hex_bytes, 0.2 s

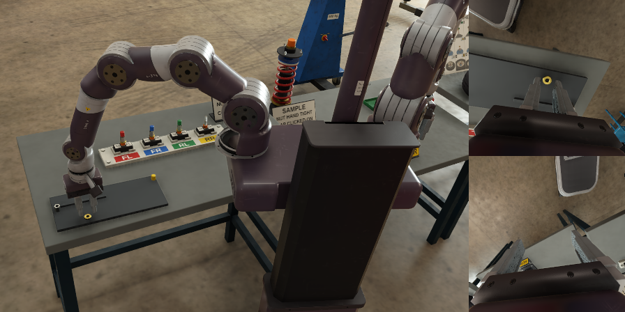R 605 784 1207, 0 100 0, -99 0 -12, 94. L -332 968 979, 0 100 0, -89 0 -45, 27. Base. Camera 1013, 6 60 80, 100 -9 0

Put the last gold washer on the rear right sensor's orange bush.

8008008008008008000007FE7FA826800800800B68800800800
